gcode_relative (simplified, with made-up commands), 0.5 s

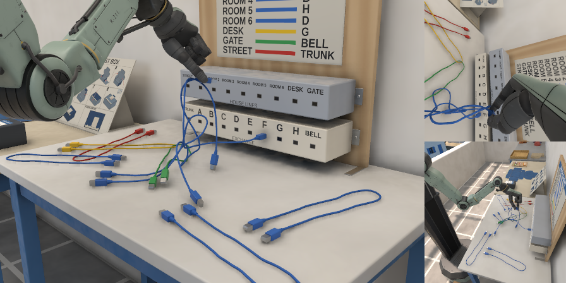R 660 277 230, 42 -43 -80, 67 74 -4, 3, tips 17 36 149, 22 64 151, 8 54 75, -14 52 67. Base. Camera 96 -609 366, 53 80 -27, 83 -56 -2

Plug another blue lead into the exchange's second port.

G91 G1 X33.3 Y108.0 Z-49.9 A3.4 B-8.9 C31.6 S0.0
